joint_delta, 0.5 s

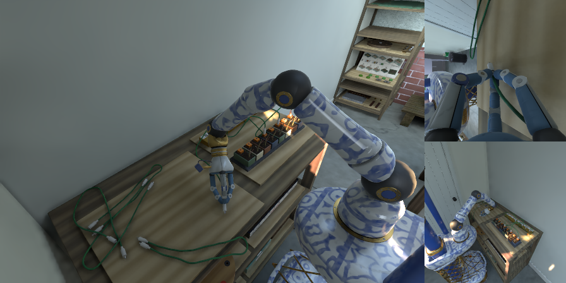R joints -17 49 -9 91 41 81 28, 424 217 884, -57 48 -67, 51 -44 -74, 1, tips 0 -15 146, 6 2 148, -5 1 147. Torso joints 521. Base. Camera 99 584 1537, 55 -55 -63, -72 -69 -3

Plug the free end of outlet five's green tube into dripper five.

R513472499459479541496504t500510495i482492489m516493489 B500500500
